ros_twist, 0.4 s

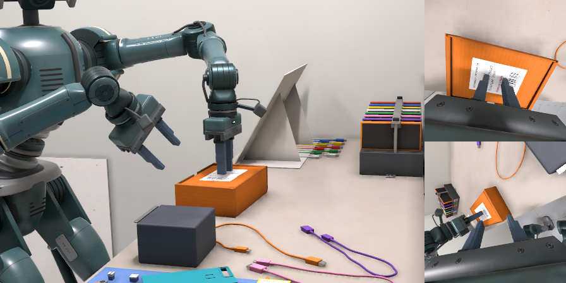R 483 -160 157, 27 64 -71, -27 -66 -70, 50. L 520 45 81, 0 -1 -100, 4 -100 1, 28. Base. Camera 1144 -1317 432, -42 89 -19, 90 43 -3

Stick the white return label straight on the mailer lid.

right_twist: {linear: {x: 0.000, y: 0.000, z: 0.000}, angular: {x: 0.00, y: 0.00, z: 0.00}}
right_gripper: {position: 0.050}
left_twist: {linear: {x: 0.000, y: 0.000, z: 0.000}, angular: {x: 0.00, y: 0.00, z: 0.00}}
left_gripper: {position: 0.076}
cmd_vel: {linear: {x: 0.000, y: 0.000}, angular: {z: 0.000}}
